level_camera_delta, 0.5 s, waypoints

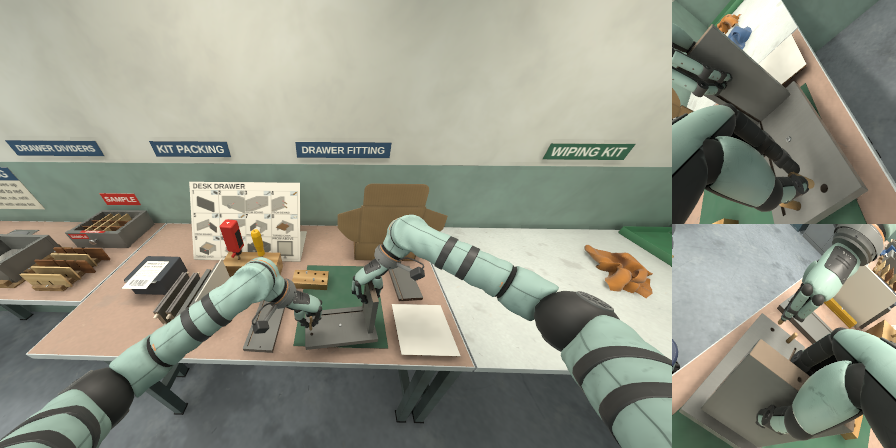R 82 493 351, 11 99 -13, -99 11 -5, 9, tips 12 24 105, 17 45 104, 4 47 103. L -66 538 310, 0 100 -3, -97 0 -23, 0, tips 13 -31 104, 14 -46 105, 6 -38 53. Base. Camera 631, 0 59 81, 100 0 0

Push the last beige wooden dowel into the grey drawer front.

R500500500500500500491t502517495i499491496m500496498 L500514498t501493498i501507498m500500500 B500500500
